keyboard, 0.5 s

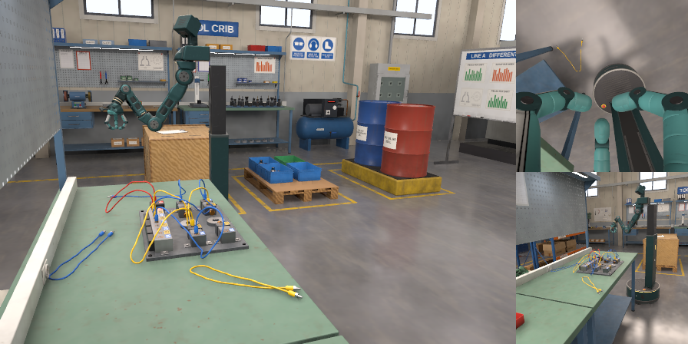R -847 340 2369, 0 100 0, 64 0 77, 27, tips 0 -22 137, 19 11 137, -19 11 136. Base. Camera 1414, 1 24 97, 100 -2 0

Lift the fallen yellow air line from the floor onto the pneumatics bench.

> w1 B 69 6 9.9
